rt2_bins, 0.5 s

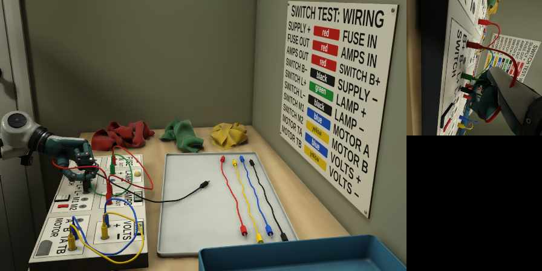R 483 -478 72, 11 -85 -52, 99 13 0, 0, tips 16 36 106, 19 50 109, 7 45 63, -10 43 56, -22 42 51. Base. Camera 216 -1440 503, 50 81 -31, 85 -53 0

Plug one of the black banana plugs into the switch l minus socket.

0 127 128 122 128 128 128 255 128 128 128 128 128 128 128 128 128 128 128 128 128 128 128 128 128 128
